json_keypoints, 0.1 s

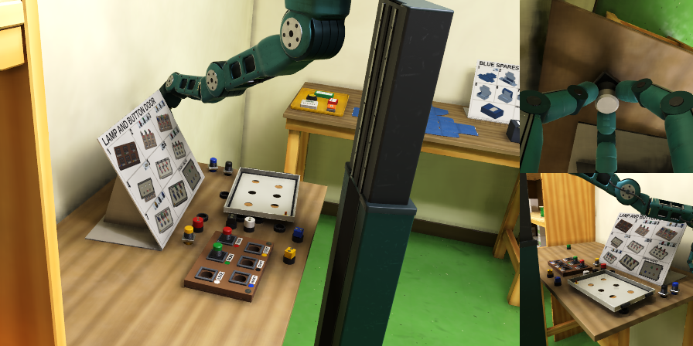R 445 -488 41, 0 0 -100, -89 45 0, 19, tips 0 -18 153, 16 9 153, -15 9 153. Base. Camera 251 1057 696, -8 -91 -42, -99 5 9
{"arm": {"points": [444.8, -488.0, 160.6, 462.6, -497.1, 40.6, 427.4, -479.5, 40.5], "thumb": [0.0, -17.6, 152.6], "index": [16.3, 9.4, 153.3], "middle": [-15.1, 8.7, 153.1]}, "base": [0.0, 0.0, 0.000]}

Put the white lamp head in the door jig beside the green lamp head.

{"arm": {"points": [444.6, -487.9, 160.2, 455.2, -493.5, 40.2, 434.3, -483.0, 40.2], "thumb": [0.0, -15.6, 151.6], "index": [11.3, 6.4, 151.3], "middle": [-11.1, 6.7, 151.1]}}
